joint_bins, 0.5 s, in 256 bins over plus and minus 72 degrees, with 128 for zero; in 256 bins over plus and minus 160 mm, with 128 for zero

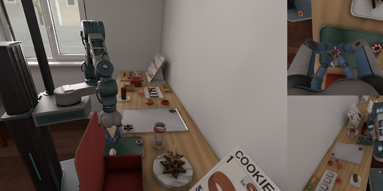R joints -15 99 28 116 0 36 -31, 256 -309 51, 0 0 -100, 60 -80 1, 24, tips 0 -21 157, 22 0 157, 0 22 157, -22 0 156. Torso joints 574. Base. Camera 190 -887 540, 33 85 -42, 94 -35 2

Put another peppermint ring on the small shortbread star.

125 105 121 115 128 148 154 15 128 128 128 128 128 128 128 128 128 128 128 128 128 128 128 128
